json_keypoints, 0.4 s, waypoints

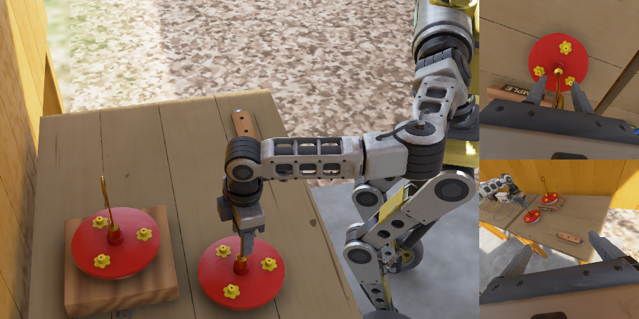R 342 -82 356, 42 78 -47, 87 -49 -4, 110. L 379 591 143, 0 0 -100, -52 85 0, 48. Base. Camera 214 1278 1022, 18 -70 -69, -97 -25 0
{"right": {"points": [291.8, -175.7, 412.4, 285.4, -50.2, 359.2, 398.5, -114.0, 353.7]}, "left": {"points": [378.7, 591.4, 263.2, 361.3, 620.0, 143.1, 396.4, 562.2, 143.3]}, "base": [0.0, 0.0, 0.000]}

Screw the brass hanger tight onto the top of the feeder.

{"right": {"points": [291.3, -175.9, 412.5, 284.9, -50.4, 359.3, 398.0, -114.2, 353.8]}, "left": {"points": [378.2, 591.2, 264.7, 346.0, 600.8, 144.6, 410.7, 581.4, 144.8]}, "base": [-0.2, 0.0, 0.000]}
